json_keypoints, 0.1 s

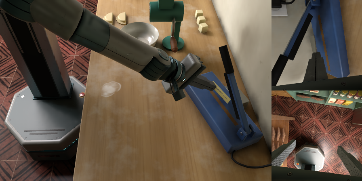R 656 -40 325, 0 0 -100, 0 -100 0, 128. L 451 810 119, -21 76 -62, 16 -60 -79, 0. Camera 985 566 753, -64 0 -77, 2 100 -2
{"right": {"points": [656.7, -39.9, 444.5, 656.5, 33.8, 324.4, 656.5, -114.2, 324.7]}, "left": {"points": [476.9, 719.4, 193.8, 453.0, 804.1, 111.5, 449.8, 816.2, 127.4]}}

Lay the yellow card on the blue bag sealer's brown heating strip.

{"right": {"points": [656.6, -40.4, 444.5, 656.4, 33.5, 324.4, 656.4, -114.5, 324.6]}, "left": {"points": [472.3, 730.3, 181.8, 449.4, 815.5, 99.8, 446.2, 828.1, 116.5]}}
